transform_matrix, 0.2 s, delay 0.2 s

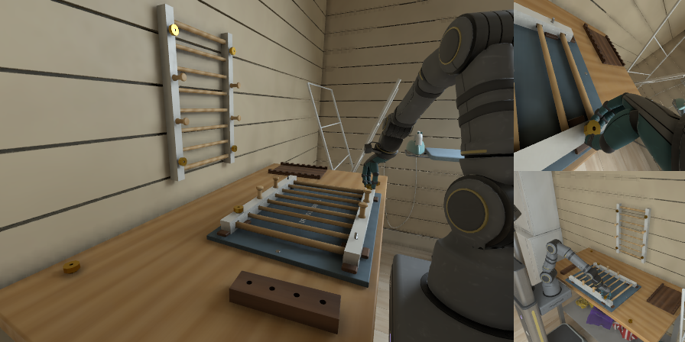R 249 -408 63, -5 10 -99, 49 -87 -11, 18, tips 12 22 105, 21 53 105, 5 51 105. Base. Camera 216 474 309, 45 -86 -24, -89 -46 0
matrix: 0.872 0.486 -0.051 0.249 0.489 -0.867 0.101 -0.408 0.005 -0.113 -0.994 0.063; gripper: 0.018; thumb: 0.012 0.022 0.105; index: 0.021 0.053 0.105; middle: 0.005 0.051 0.105
base: 0.000 0.000 0.000

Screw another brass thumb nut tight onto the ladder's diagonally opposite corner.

matrix: 0.987 -0.162 0.023 0.246 -0.164 -0.979 0.122 -0.409 0.003 -0.124 -0.992 0.065; gripper: 0.003; thumb: 0.016 0.041 0.099; index: 0.019 0.044 0.102; middle: 0.005 0.043 0.101
